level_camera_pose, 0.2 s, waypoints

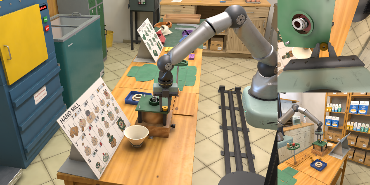R 110 690 1178, 0 100 0, 100 0 -5, 27. Base. Camera 851, -1 46 89, 100 2 0
R527673544500600500600500495027 B500500500

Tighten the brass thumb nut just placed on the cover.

R527673544500600500586500449000
